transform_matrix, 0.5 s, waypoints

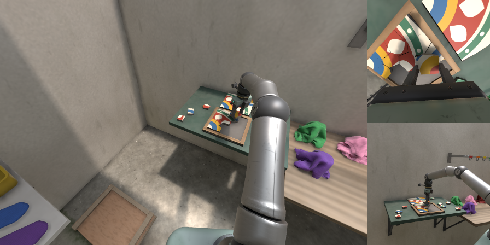R 720 -133 68, 0 0 -100, 49 -87 0, 53. Camera 14 154 664, 72 4 -70, 5 -100 0
matrix: 0.871 0.491 -0.003 0.720 0.491 -0.871 0.003 -0.133 -0.001 -0.004 -1.000 0.068; gripper: 0.053

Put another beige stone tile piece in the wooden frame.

matrix: 0.466 0.885 0.003 0.709 0.885 -0.466 -0.004 -0.190 -0.002 0.005 -1.000 0.065; gripper: 0.048
